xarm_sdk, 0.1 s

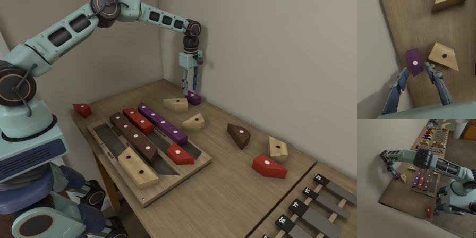R 694 3 69, 0 1 -100, -100 -5 0, 54. Base. Camera 75 -695 537, 50 65 -57, 78 -62 -3
arm.set_servo_cartesian([693.7, 2.8, 69.5, -179.7, 0.6, -87.4])
arm.set_gripper_position(332)
base.move(0.0, 0.0, 0.0)

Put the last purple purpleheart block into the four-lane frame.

arm.set_servo_cartesian([694.4, 1.6, 55.6, -179.9, 0.9, -87.4])
arm.set_gripper_position(335)
base.move(-0.2, 0.1, 0.0)
